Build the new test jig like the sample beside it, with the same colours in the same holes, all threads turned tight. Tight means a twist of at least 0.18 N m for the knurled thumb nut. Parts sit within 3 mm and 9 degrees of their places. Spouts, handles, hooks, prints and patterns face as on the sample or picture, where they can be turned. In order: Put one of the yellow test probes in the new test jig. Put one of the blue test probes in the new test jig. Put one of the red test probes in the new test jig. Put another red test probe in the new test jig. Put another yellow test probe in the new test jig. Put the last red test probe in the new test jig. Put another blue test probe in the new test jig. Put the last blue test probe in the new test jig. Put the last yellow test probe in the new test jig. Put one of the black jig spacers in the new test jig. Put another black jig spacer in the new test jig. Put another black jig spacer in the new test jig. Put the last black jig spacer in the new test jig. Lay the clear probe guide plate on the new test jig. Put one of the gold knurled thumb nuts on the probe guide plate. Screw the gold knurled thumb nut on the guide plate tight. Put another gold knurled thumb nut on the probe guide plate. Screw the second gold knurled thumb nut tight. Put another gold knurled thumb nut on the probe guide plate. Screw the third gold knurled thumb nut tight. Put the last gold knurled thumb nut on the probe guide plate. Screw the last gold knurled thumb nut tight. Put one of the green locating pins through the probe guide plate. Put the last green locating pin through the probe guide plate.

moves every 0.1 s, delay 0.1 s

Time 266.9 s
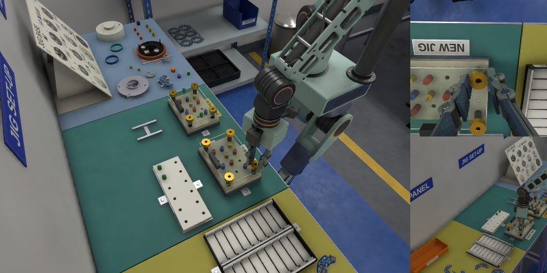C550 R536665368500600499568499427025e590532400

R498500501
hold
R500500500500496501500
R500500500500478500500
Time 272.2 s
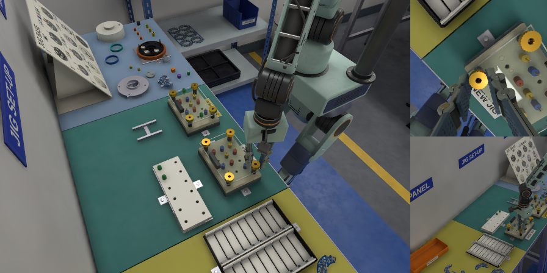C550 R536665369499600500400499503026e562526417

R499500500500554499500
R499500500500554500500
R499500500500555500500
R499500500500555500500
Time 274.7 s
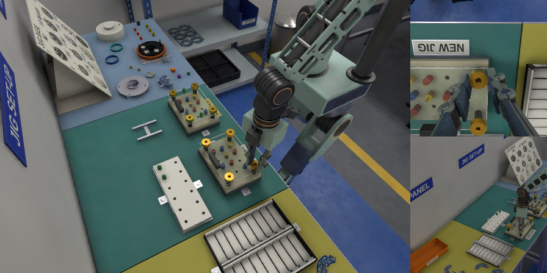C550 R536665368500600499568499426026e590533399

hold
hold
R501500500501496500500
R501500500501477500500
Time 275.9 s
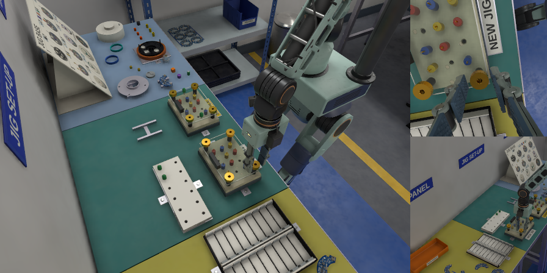C550 R536664368499600500581500558037e579528407

R500500500500446500500
R500500500500446500500
R500500500500446499500e489498506
R500500500500446499500
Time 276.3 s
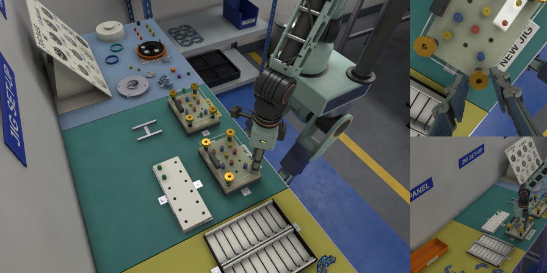C550 R536665369499600500514500599037e573527410

R500500500500446500500
R500500500500446500500
R500500500500446499500
R500500500500446499500
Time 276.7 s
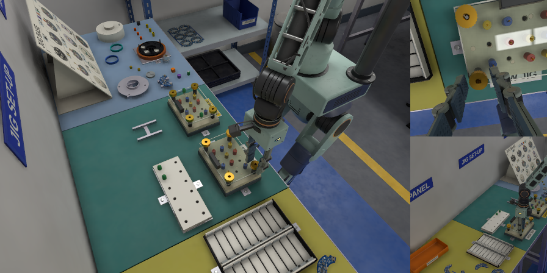C550 R536665369500600500438500578037e568526413

R500500500500446500500
R500500500499446500500
R500500500500447500500
R500500500500447500500
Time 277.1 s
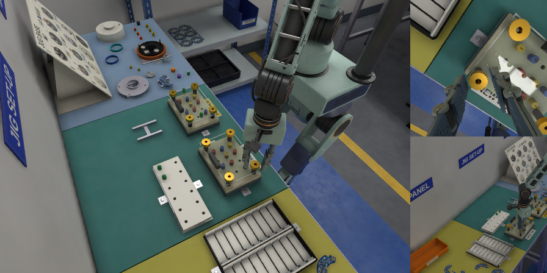C550 R536665369500600500400500510037e563526416

R500500500500446500500
R500500501500446500500
R500500500500446500500
R500500500500446500500e490501505
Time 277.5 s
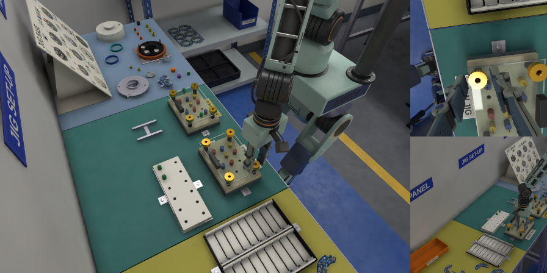C550 R536665369499600500424500435037e557526419

R500500500500446500500
R501500500500446500500
R500500500500446500500
R500500500500446500500
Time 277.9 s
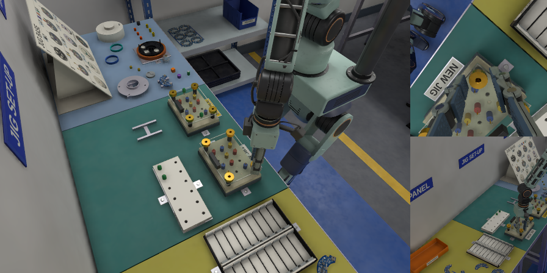C550 R536665369499600500495500400037e553527422

R500500500500450500463
R500500500500468500500
hold
hold
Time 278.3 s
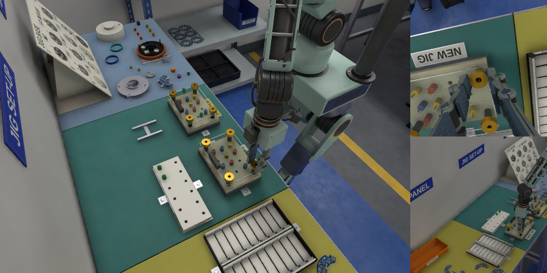C550 R536665369499600500551500414026e547528425

hold
hold
hold
hold
R500500501500522499500
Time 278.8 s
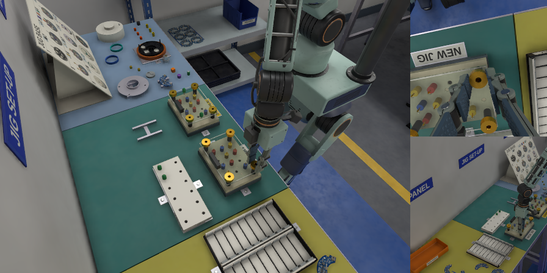C550 R536665369499600500551500414025e547528425

R499500501500545499500
R499500501500554500500
R499500501500555500500
R499500501500554500500
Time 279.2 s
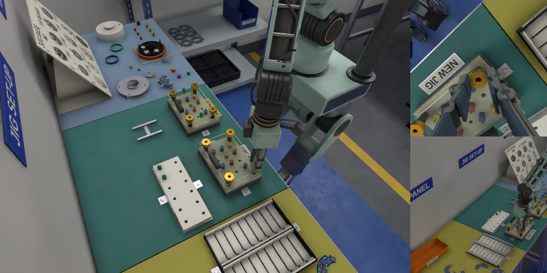C550 R536665369500600500491500400025e551527423

R499500500500554500500
R499500500500554500500
R500500500500554500500
R500500500500555500500
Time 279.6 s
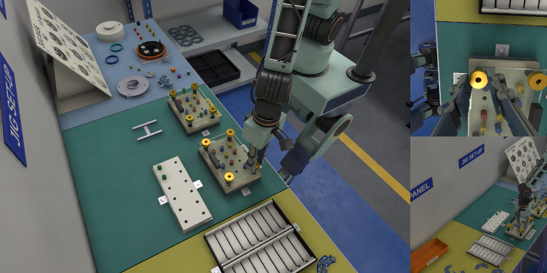C550 R536665369500600500422500438025e556526420

R500500500501554500500
R500500500501554500500
R500500500500554500500
R500500500500555500500
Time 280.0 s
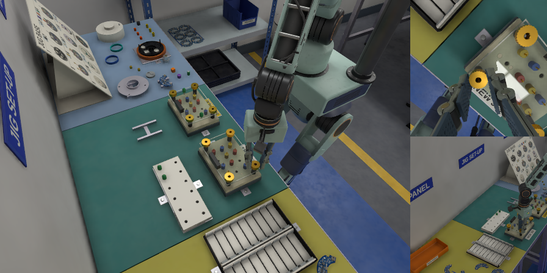C550 R536665369500600500401500514025e562526417

R500500500500554500500
R499500500500554500500
R499500499500554500500
R499500499500554500500e515502491
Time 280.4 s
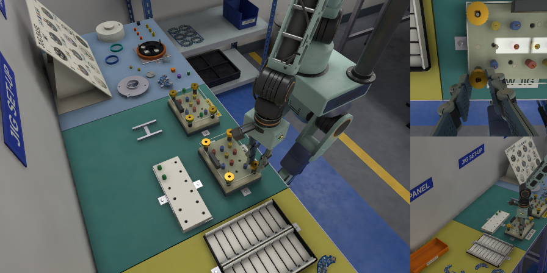C550 R536665369500600500442500582025e567526414

R499500499500554500500
R499499499500554500500
R499499499500554500500
R499499500500554500500
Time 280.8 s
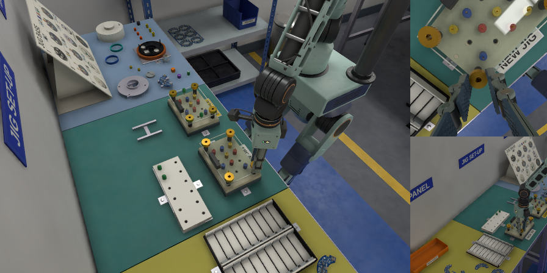C550 R537665368500600500519500598025e573526411

R499499500500554500500
R499499500500554500500
R499499500500554501500
R498499500501554501500
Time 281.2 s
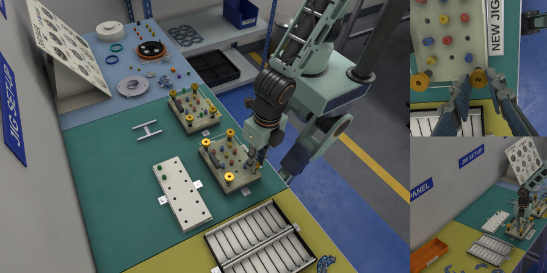C550 R536665368500600499584500555025e578528407

R498499500501555500500
R498499500501554500500
R498499500500554500500
R498499500500553501500
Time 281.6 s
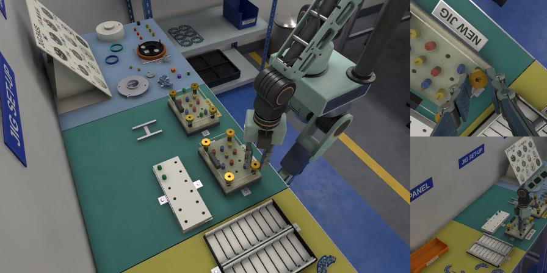C550 R536665368500600500597500477025e584530403

R498499501501551501500
R498499500501532500500
hold
R499499500500501501500
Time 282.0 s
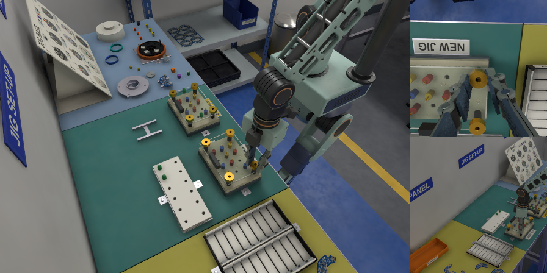C550 R536665368501600500568500427025e590532399

hold
hold
R499499500500499501511
hold
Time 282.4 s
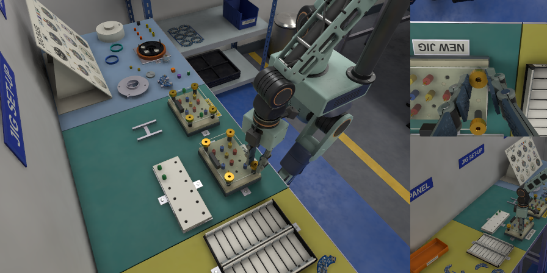C550 R536665368500600500568500426025e590533399

hold
hold
R500500501500496500500
R500500501500478500500
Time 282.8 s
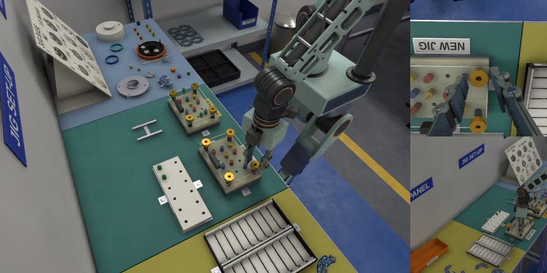C550 R536664368500600500569500427037e590532399

R501500500500458500500
R501500500500448499500
R500500501500446500500
R500500500500446500500
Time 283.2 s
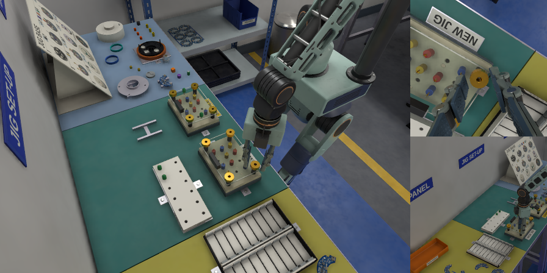C550 R536664368500600500598500481037e585530403

R501500500500446500500
R500500500500446500500
R500500500500446500500
R500500500500446499500
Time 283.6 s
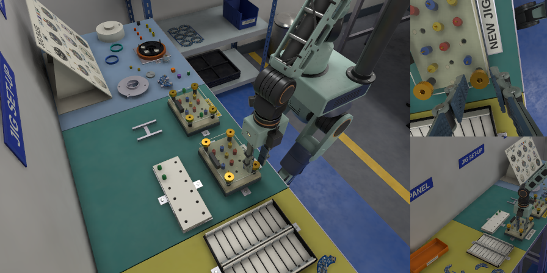C550 R536664368499600500582501558037e579528407

R500500500501446499500e489498505
R500500500500446500500
R501500500500446500500
R500500501500446500500
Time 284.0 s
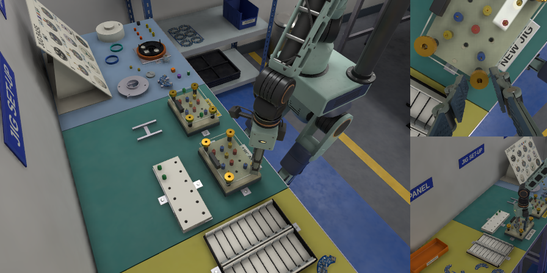C550 R536665368500600500514500599037e573527410

R499500500500446500500
R500500500500446500500
R500500500500447499500
R500500500500446499500
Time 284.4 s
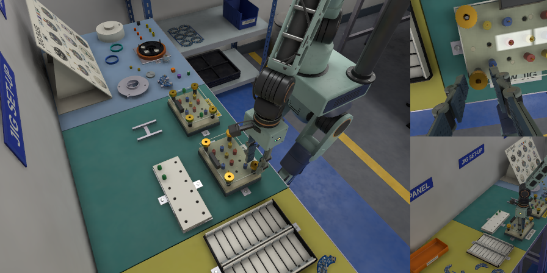C550 R536665369499600500438500579037e568526413

R500500500500446500500
R500500500500446500500
R500500500500446500500
R500500500500446500500
